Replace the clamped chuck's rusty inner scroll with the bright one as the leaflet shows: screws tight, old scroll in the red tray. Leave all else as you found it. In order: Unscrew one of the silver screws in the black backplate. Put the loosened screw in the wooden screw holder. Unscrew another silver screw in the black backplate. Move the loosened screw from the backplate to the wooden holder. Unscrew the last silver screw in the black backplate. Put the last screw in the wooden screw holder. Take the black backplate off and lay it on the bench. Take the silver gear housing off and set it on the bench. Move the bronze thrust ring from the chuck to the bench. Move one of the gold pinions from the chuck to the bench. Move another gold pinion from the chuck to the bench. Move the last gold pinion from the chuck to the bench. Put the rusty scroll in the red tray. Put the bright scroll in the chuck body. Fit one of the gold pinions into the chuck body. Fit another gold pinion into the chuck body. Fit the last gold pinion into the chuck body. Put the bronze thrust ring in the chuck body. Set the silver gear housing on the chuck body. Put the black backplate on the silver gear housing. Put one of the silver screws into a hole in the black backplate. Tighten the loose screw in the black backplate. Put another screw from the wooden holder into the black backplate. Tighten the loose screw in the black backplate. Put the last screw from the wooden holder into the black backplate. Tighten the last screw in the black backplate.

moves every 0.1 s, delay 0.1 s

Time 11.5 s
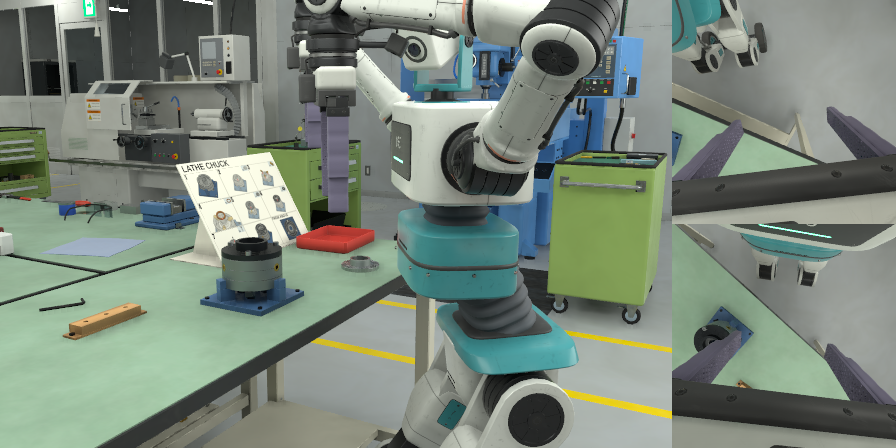C511 R485520554500600500502500400128e498465629 L491533473500600500502500400128e547480432

B514499423
B513499425
B512499429
B512499434
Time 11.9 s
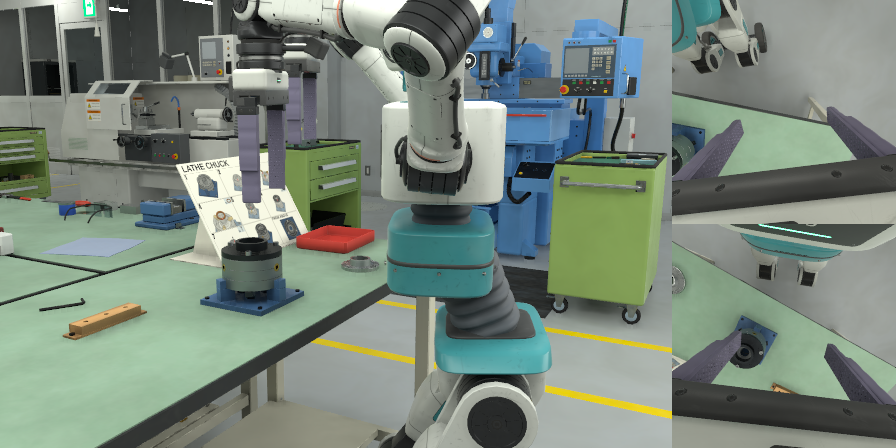C511 R481520570500600500482500402128e507465639 L470533490500600500482500402128e521480437

B511499439
B510500444
B509500450
B508500456
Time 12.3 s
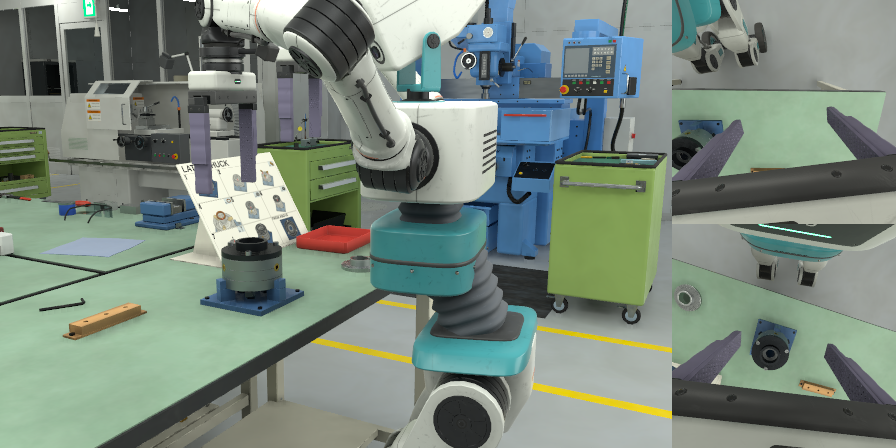C511 R480520585500600500463500407128e519465649 L454533509500600500463500407128e494480447

B506499463
B505500470
R500500499 L501499499 B504500478
B503500486
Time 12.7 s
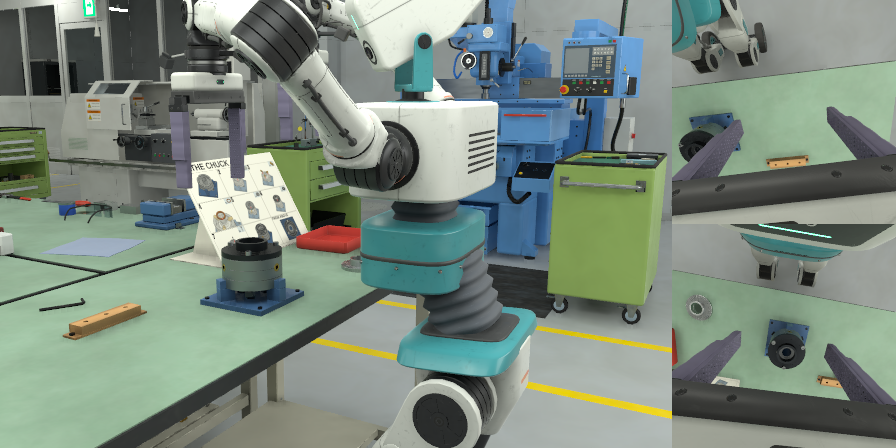C511 R481520595500600500453500412128e527465653 L446533522500600500453500412128e479480456

L500500499 B501500493
hold
hold
hold
